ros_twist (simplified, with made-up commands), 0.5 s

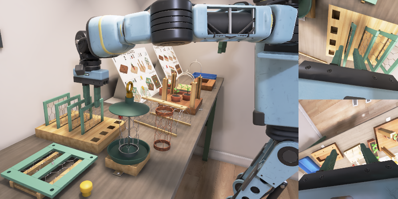R 330 -290 1121, 0 -1 -100, -1 100 -1, 66. L 525 501 967, 0 1 -100, 97 25 0, 29. Base. Camera -33 970 1225, 53 -79 -32, -82 -57 4

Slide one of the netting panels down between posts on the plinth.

right_twist: {linear: {x: 0.000, y: 0.000, z: 0.000}, angular: {x: 0.00, y: 0.00, z: 0.00}}
right_gripper: {position: 0.066}
left_twist: {linear: {x: -0.001, y: 0.000, z: -0.015}, angular: {x: 0.00, y: 0.00, z: 0.00}}
left_gripper: {position: 0.000}
cmd_vel: {linear: {x: 0.000, y: 0.000}, angular: {z: 0.000}}
